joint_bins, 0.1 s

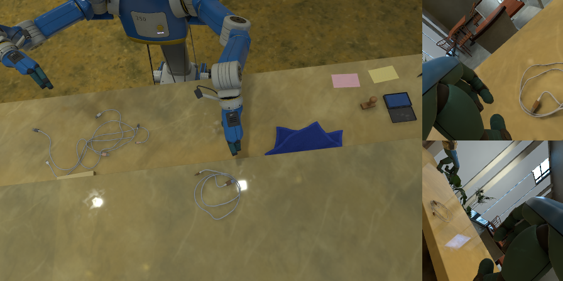R joints 77 59 -21 80 101 -70 -18, 642 -166 482, 37 39 -84, 45 72 53, 17, tips 17 24 107, 17 70 108, 6 43 74. L joints 96 59 -54 46 65 -78 22, 757 405 401, 13 4 -99, -95 -29 -14, 10, tips 17 -29 106, 18 -65 107, 6 -44 74. Torso joints 527. Base. Camera 1065 407 1226, -36 -7 -93, -9 100 -5

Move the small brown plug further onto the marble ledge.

128 128 128 128 128 128 128 45 128 128 128 128 128 128 128 128 128 125 124 126 130 124 130 137 21 128 128 128 128 128 128 128 128 128 128 128 128 128
